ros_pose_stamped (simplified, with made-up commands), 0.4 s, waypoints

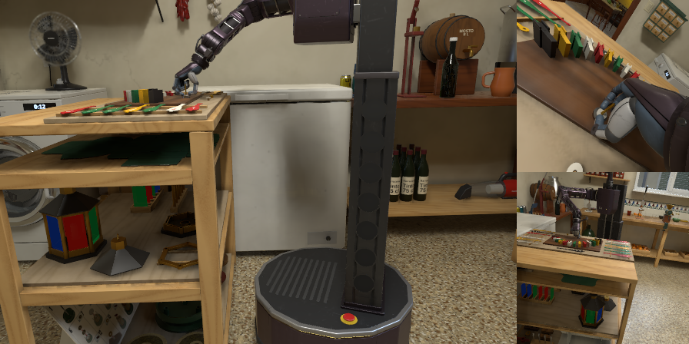R 511 -13 857, -6 16 -98, 94 35 0, 7, tips 15 24 90, 15 49 93, 6 37 54, -8 36 48, -18 34 44. Base. Camera -140 1135 944, 31 -91 -27, -95 -32 -2
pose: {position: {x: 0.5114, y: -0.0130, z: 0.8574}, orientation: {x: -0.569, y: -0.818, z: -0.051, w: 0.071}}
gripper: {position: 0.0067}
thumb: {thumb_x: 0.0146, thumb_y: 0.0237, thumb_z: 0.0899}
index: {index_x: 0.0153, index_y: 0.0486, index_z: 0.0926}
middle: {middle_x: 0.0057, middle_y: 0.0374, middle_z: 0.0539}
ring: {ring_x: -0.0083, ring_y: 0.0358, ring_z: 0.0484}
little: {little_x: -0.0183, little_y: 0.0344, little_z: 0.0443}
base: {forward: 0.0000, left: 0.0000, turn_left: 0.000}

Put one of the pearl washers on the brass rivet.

pose: {position: {x: 0.5114, y: -0.0130, z: 0.8575}, orientation: {x: -0.569, y: -0.818, z: -0.050, w: 0.069}}
gripper: {position: 0.0122}
thumb: {thumb_x: 0.0136, thumb_y: 0.0186, thumb_z: 0.0896}
index: {index_x: 0.0147, index_y: 0.0536, index_z: 0.0918}
ring: {ring_x: -0.0084, ring_y: 0.0359, ring_z: 0.0482}
little: {little_x: -0.0179, little_y: 0.0337, little_z: 0.0450}
base: {forward: 0.0001, left: 0.0001, turn_left: 0.000}
